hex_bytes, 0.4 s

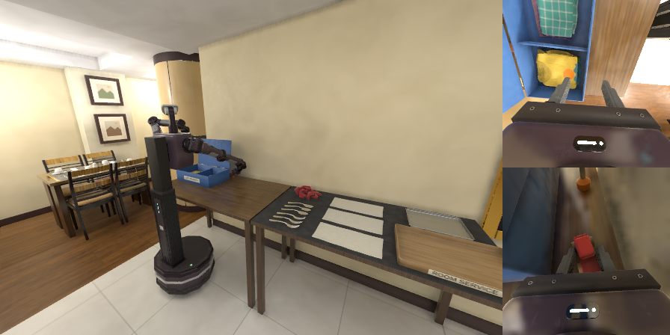R -232 627 2018, -64 62 47, 59 0 81, 41. L -637 324 1852, 0 100 0, -55 0 -83, 61. Base. Camera 656, -1 26 96, 100 3 0

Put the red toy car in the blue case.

7FF7F77FF800800800B7180080080080080080072A800800800
